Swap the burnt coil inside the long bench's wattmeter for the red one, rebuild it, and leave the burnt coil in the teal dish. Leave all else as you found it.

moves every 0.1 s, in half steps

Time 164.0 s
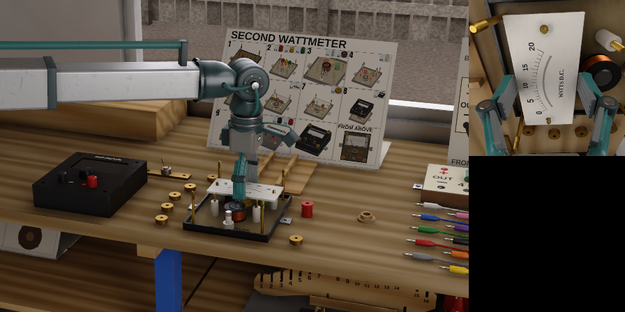C522 R510662613499600500470500405068e486603606

hold
hold
hold
hold
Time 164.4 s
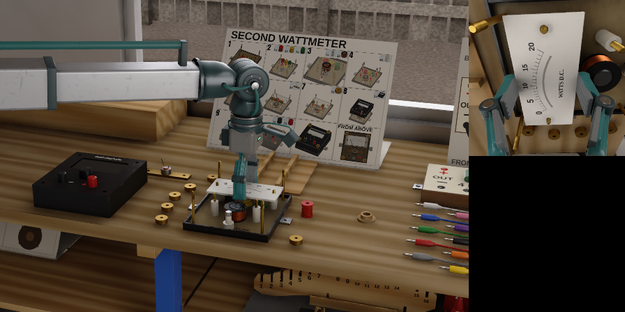C522 R510662613499600500470500405067e486603606

R500480500
R500454500
R500418503
R504398510
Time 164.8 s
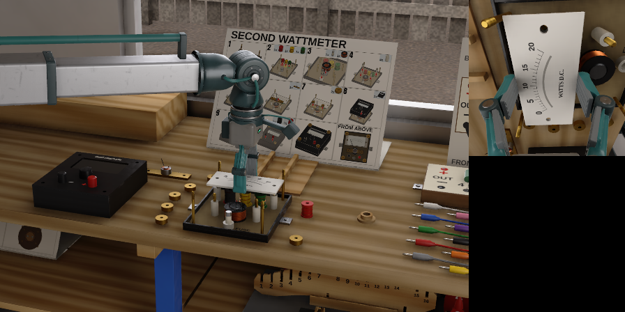C522 R510658613500600500470500405067e486598606

R519402540
R534426576
R549472608
R556518624
